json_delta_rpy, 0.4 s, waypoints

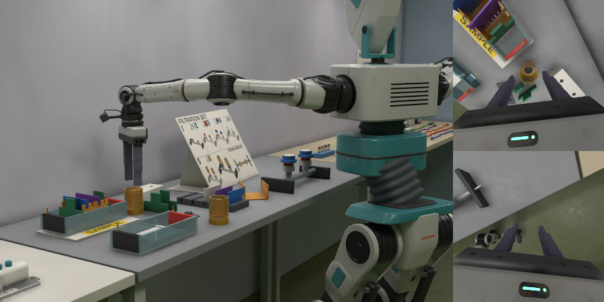R 420 -340 928, 0 0 -100, -17 -98 0, 56. L 400 700 889, 0 0 -100, 99 -10 0, 76. Base. Camera -1387 1507 1281, 83 -53 -15, -54 -84 0

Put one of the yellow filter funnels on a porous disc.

{"right": {"rotation": {"roll": 0.1, "pitch": 0.0, "yaw": 0.4}}, "left": {"position": {"x": 1.2, "y": 0.3, "z": -44.3}, "rotation": {"roll": 0.6, "pitch": 0.3, "yaw": -0.2}}, "base": {"forward": 0.0, "left": 0.1, "turn_left": 0.0}}
